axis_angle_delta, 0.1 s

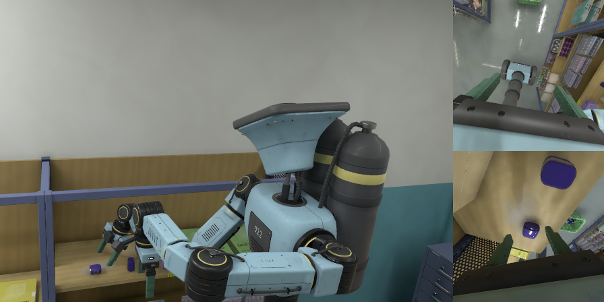R 477 -511 1103, 41 -9 -91, -39 88 -27, 67. L 417 -63 1285, 0 0 -100, 0 -100 0, 110. Camera 645 966 2014, -37 -88 -30, -93 36 9

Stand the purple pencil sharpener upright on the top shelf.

right position: 0.6 -0.8 0.3; rotation: 0.59 -0.68 -0.43 9.7
left position: 0.0 0.0 0.0
